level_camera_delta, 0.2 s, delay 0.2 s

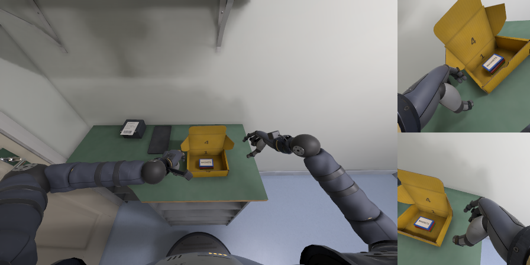R 219 487 360, -50 86 3, 1 -3 100, 47, tips 15 4 124, 15 89 125, 7 43 74, -10 40 66, -21 39 60. L -91 558 306, 4 99 10, -22 11 -97, 55, tips 15 -12 124, 24 -82 125, 6 -82 125, -10 -40 66, -22 -39 59. Base. Head -2 47. Camera 1522, 0 73 68, 100 0 0

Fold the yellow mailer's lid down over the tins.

R485497524482531535523t500483499i500516498m500500500r500500500l500500499 L464481521494485468501t500500500i500500500m500500500r500500500l500500500
